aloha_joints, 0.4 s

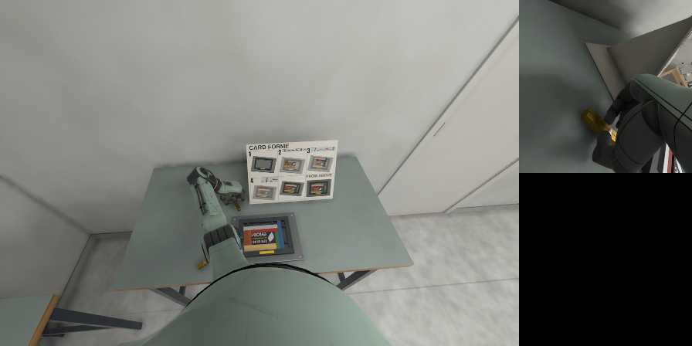R joints -35 35 50 -38 -95 81, 616 223 8, -20 -16 -97, 63 -78 0, 4, tips 22 39 128, 24 71 131, 8 53 89, -13 49 80. Torso joints 781. Base. Head 10 50. Camera 106 13 877, 63 11 -77, 17 -99 0
[-0.613, 0.607, 0.871, -0.667, -1.664, 1.419, 0.04, 0.022, 0.039, 0.128, 0.024, 0.071, 0.131, 0.008, 0.053, 0.089, -0.013, 0.049, 0.080, 0.781, 0.000, 0.000, 0.000, 0.169, 0.873]

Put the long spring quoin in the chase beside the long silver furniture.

[-0.612, 0.604, 0.889, -0.667, -1.675, 1.410, 0.00, 0.023, 0.045, 0.125, 0.025, 0.064, 0.127, 0.008, 0.052, 0.085, -0.013, 0.049, 0.076, 0.781, 0.000, 0.000, 0.000, 0.169, 0.873]
